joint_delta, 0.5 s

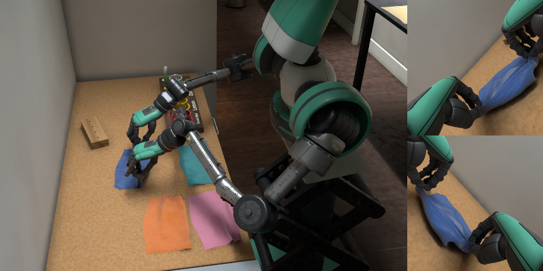R joints 33 55 -35 119 31 -60 34, 536 -198 854, 21 0 -98, 95 25 20, 1, tips 15 43 122, 20 56 126, 4 60 123, -13 54 122, -28 56 109. L joints 50 18 -57 106 8 -81 47, 537 -27 860, 20 1 -98, -95 23 -19, 0, tips 15 -44 122, 21 -55 126, 4 -59 123, -13 -53 121, -28 -88 110. Torso joints 221. Base. Camera 497 1132 1763, -11 -82 -56, -99 14 -1

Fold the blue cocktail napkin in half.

R414543520559416552564499t502514494i500488496m500500500r500500500l500500500 L469530460557430504544500t502488495i499513495m500499500r500500500l500499500 B500500500
